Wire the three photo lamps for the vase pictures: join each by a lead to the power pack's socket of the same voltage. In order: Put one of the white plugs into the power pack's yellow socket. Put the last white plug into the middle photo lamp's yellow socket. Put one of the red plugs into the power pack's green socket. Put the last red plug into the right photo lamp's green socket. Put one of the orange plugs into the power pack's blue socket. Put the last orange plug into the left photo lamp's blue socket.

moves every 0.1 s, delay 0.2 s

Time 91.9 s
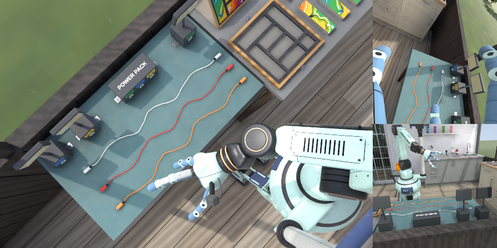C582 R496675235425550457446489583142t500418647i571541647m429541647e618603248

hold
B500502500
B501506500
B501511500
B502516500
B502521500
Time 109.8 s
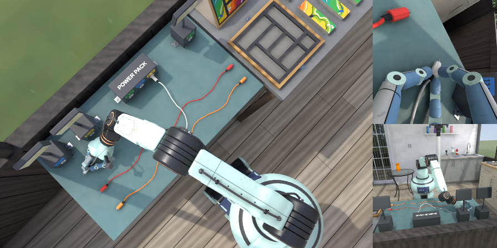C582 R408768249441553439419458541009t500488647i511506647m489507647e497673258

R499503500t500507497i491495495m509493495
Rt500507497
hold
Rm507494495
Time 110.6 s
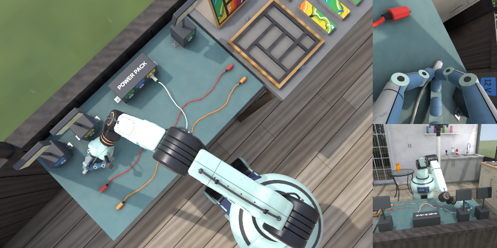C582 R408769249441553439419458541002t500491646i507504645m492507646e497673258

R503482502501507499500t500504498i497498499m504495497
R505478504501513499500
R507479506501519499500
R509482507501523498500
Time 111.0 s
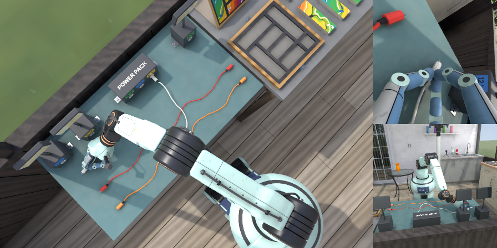C582 R408763250437554444422458547001t500491646i506503645m492507646e500663256

R510485508501526497500
R510489509501529498500t500505498i496498498m506495497
R510492509501530499500t500506497i496498497m506494496
R510494509500530499500i495497497m507494496
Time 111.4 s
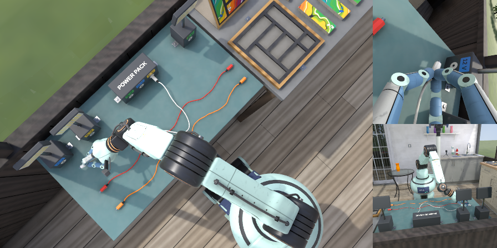C582 R412756254423556470443459571001t500491646i506503645m492507646e505648250

R509496509500530500500
R508498510501530501500t500506497
R508499511501530502500
R507501511501530502500
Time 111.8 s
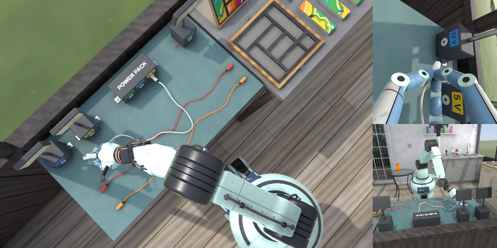C582 R416754258418557506479460589001t500491646i505503645m492507646e506641241

R506503511502530503500
R505506511503528504500
R503507510503525504500
R501509510503521504500
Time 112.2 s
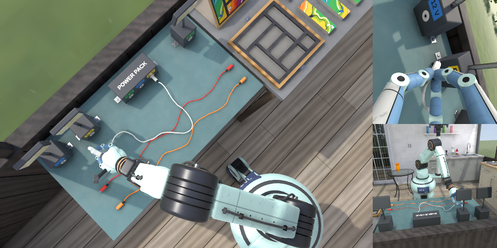C582 R420754264426554541519458589001t500491646i505503645m492507646e501643233

R499509509503517503500
R498510507503512502500
R497510505502507501500t500504498i498499499m505495497
R497508504501503501500
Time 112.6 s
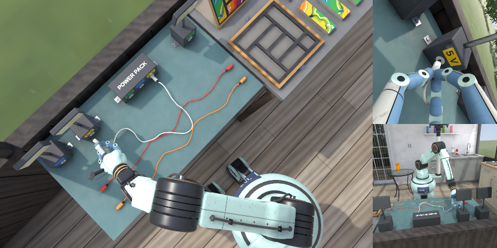C582 R421758268439549562545457578001t500491646i505503645m492507646e495650228

hold
R500501501
hold
hold
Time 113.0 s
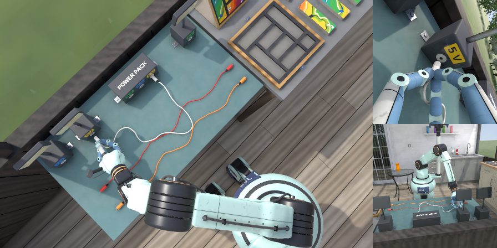C582 R420761270441547566549456575001t500491646i506503645m492507646e494653228

R499501500502503502500
R498502500503506503500
R497502501502504503500m504495497
R496500502501501501500m505495497
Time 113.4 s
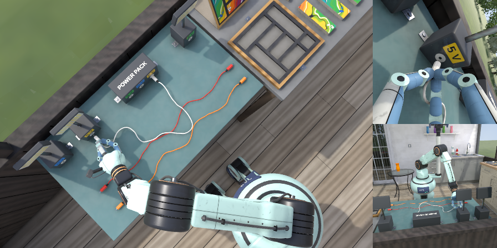C582 R420761270443544569553456572001t500491646i506503645m492507646e492655227

R496499504
R495500505i498499499m503496497
R493501507501500501500t500503499i499500500m503496498
R491500509503500502500t500504498i498499499m504496497
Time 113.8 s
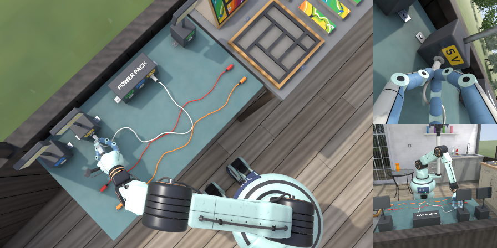C582 R418761271443543570554456571001t500491646i506503645m492507646e492656227

R489501511505500504500t500505498i497499498m505495497
R489502512506500506500i496498498m507495497
Rm507494496
R493501508
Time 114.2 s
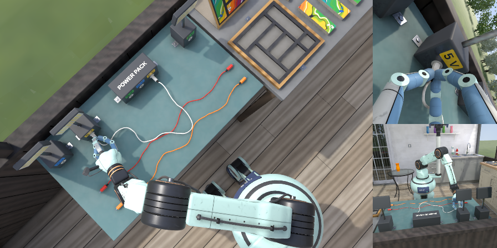C582 R416761273441537572556454569001t500492645i505504645m491507646e490661228

R497500504
R501500500
R502500499t500505498i496497497m508493496
hold
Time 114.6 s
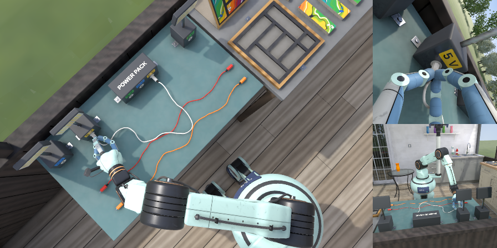C582 R417761273441535573557454568001t500491646i505504645m491507646e490661227

hold
Rt500505498i497498498m506494496
R501498500t500503499i499499500m504496497
R502493498499498499500t500498500i504502501m499498499
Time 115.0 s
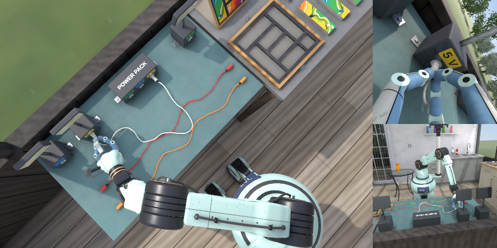C582 R417761273441535573557454568001t500491646i505503644m492507647e490661227

R504488495498495498500t500496500i507504502m496500500
R507485491496490496500t500495500
R508485489494485494500
R509487487493479492500m498501500
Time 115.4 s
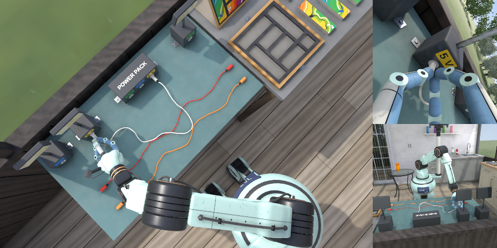C582 R419757270437539567550455574009t500487646i510506646m489506646e494653228

R511489485493475490500
R511492483494473490500
R510494483496472492500
R509497483497471493500
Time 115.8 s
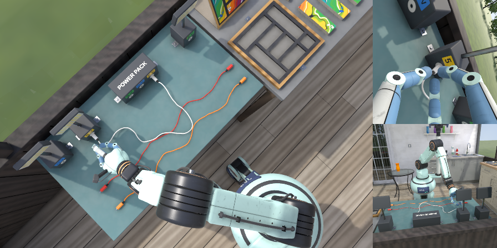C582 R423752263424553538515458589012t500486646i512507647m487507646e504640234

R509499483498470495500
R509500483499469497500
R509503482500469498500
R508504481500469500500
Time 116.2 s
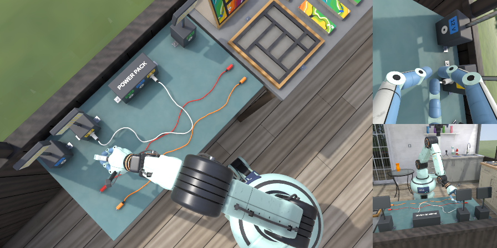C582 R426752254420560502473460588012t500486646i512507647m487507646e511636242

R507506481499469502500
R506510481498469503500
R505513481497470503500
R503516481497473503500
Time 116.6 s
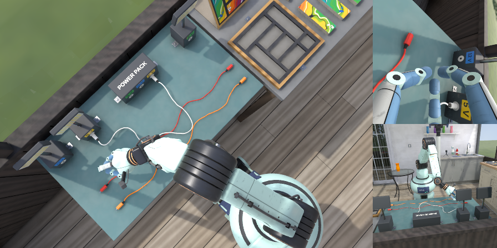C582 R430754245426558467438459567012t500486646i512507647m487507646e511640249

R501518484498478503500
R499518487498486502500
R498516491499493501500
R498509495499497500500
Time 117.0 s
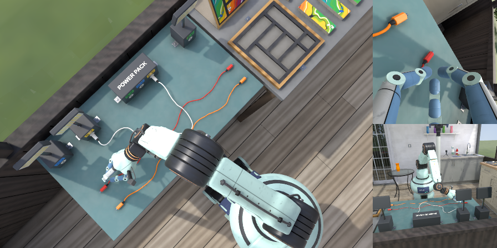C582 R430761237438554443422458546012t500486646i512507647m487507646e505651254

R499503499500499500500
hold
hold
R496502495
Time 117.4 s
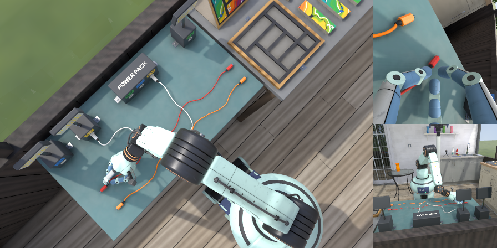C582 R430764236439554442420458543012t500486646i512507647m487507646e504653254

R493504491
R492506490500499499500
R492508490
R494509493500499501500
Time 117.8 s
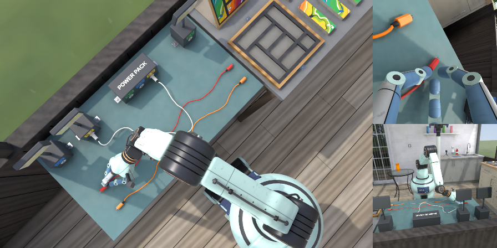C582 R427765233440554441420458543012t500486646i512507647m487507646e502655253

R497509496
hold
R500502500499500500500
Rt500499501
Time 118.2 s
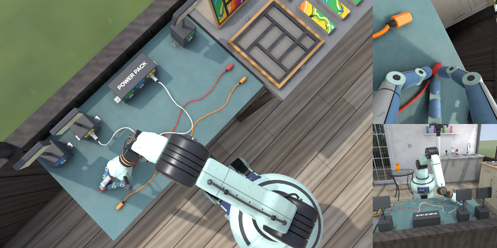C582 R426768231440554441420458542011t500487646i512507647m488507646e500658252

Rm499500501
Rt500503501i496498500m503498501
Rt500504501
R499502500t500502499i497498498m502498498
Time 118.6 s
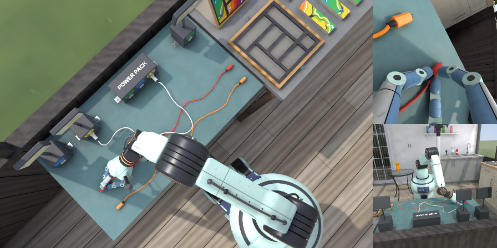C582 R426768231440553440420458543010t500487646i512507647m489507647e500658252

R499502499t500504497i493496496m506495495
R500503499t500504497i493496496m507494495
R500502500t500505498
Rt500504499i496498498m505495498
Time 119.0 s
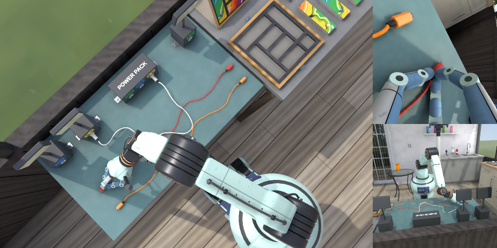C582 R426769231440553440420458543003t500490645i507504645m492507645e500659252

Rt500504498i495497497m506495497
Rt500505498i494497497m506494496
R500501500t500504498i495497498m505495497
R500498501501501500500
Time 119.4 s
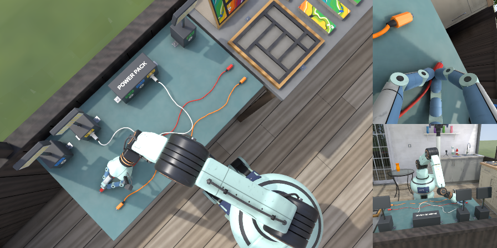C582 R426769231440553440420458543003t500491646i507504645m492507646e500659252

R501493502501502499500i494497497m506494496
R504486506502504498500i496498497m505495496
R506482512503507497500t500503498i497499498m505496497
R510481519504512495500
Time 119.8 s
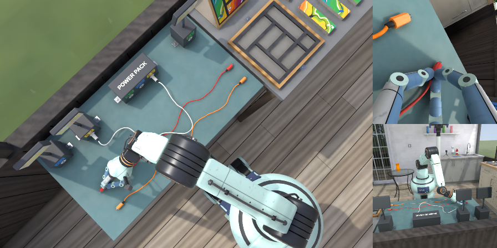C582 R426766232439555443421458545002t500490646i506503645m492506646e502655251

R513482526506517492500t500504499
R516483532506521490500
R518486535505524490500t500505498i497498498m505495497
R519489538504526491500i496498498m506495497
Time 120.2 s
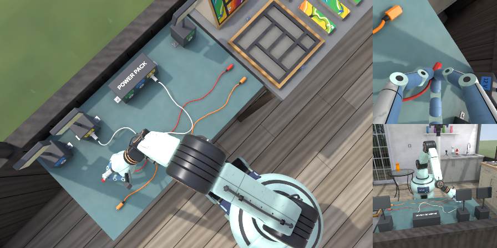C582 R432758243434565463429463560002t500490646i506503645m492507646e510641249

R519491540503527492500t500506497i495497497m507494496
R519494542502527493500
R519496543501528496500
R519497543501528499500
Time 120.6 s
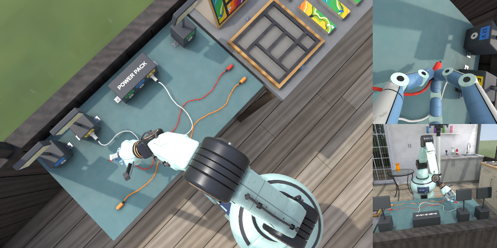C582 R441755261433574492454467582001t500490646i505503644m492506646e518632247

R519499543501528502500
R518501543502528505500
R517503542503527508500
R516505542505526510500
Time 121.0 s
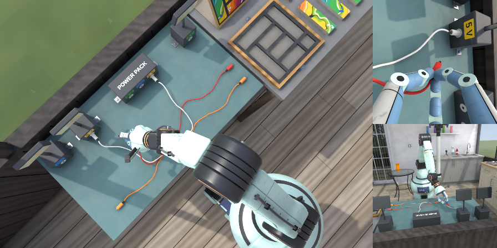C582 R449754280434572520492466594001t500490646i505503644m492506646e522630249

R515506540508525511500
R512508536509522511500
R509509530509518510500
R507510524508514508500
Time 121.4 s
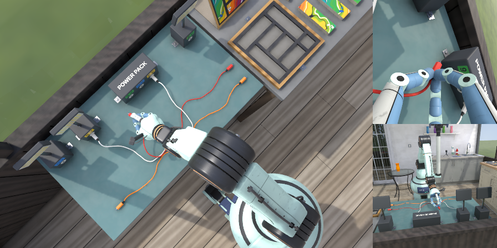C582 R456756297436559549530460587001t500490646i505503644m492506646e518636253

R504510519507511506500
R500510513505507504500
R498509508503504502500t500505497i496498498m506495496
R498505504t500504498i498499499m504496497
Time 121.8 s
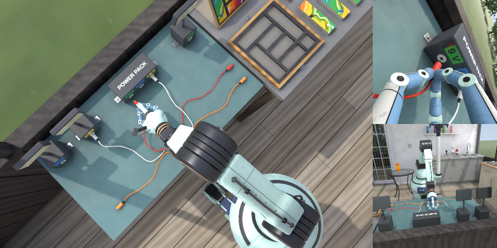C582 R458760306441548564547456576001t500490646i505503644m492506646e512645257

hold
hold
R498501501
R496501503
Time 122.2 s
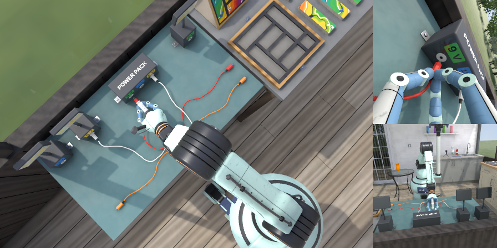C582 R458761307441547566549456575001t500490646i505503644m492506646e511647257

R496501504
R496500504
R495500504
R495500505
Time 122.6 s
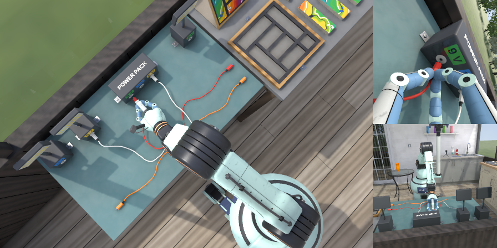C582 R456761309441547566549456575001t500490646i505503644m492506646e510648258

R494500506501500502500
R491500508502500503500i497498499m506496497
R489501511504500504500
R489501512506500505500m507496497
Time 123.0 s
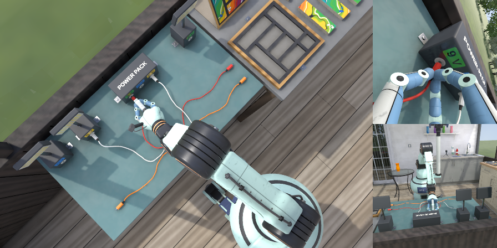C582 R455762310441546566550456575001t500490646i505503644m491506646e510649258

R491501509505500504500
R492500508
R497500504
R501500499
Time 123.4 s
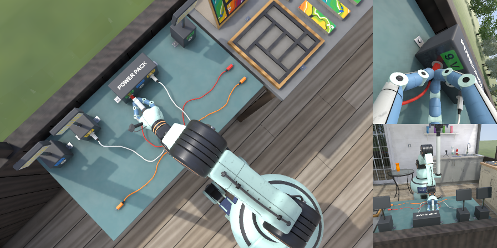C582 R454761311439540568551454572001t500491645i505503644m491506646e508652259

R501501499
R501501500
Ri497498498
R500500500
